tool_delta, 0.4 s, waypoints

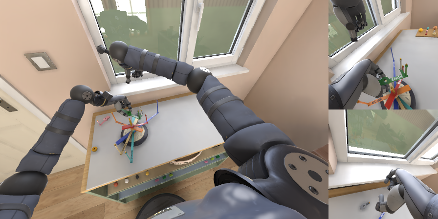R -181 329 551, -19 98 8, 31 -2 95, 21, tips 17 22 107, 17 73 107, 7 44 74, -10 41 66, -21 39 60. L -194 433 399, 33 94 -10, -34 2 -94, 12, tips 15 -28 125, 15 -64 125, 7 -45 63, -10 -43 56, -22 -42 51. Base. Head -26 46. Camera 624, 0 72 70, 100 0 0

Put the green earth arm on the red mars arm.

R500500500500500501501t500500500i500500500m500500500r500500500l500501499 L504510501502500494489t501491498i501509497m500500501r500500501l500500500 B500500499 E499500
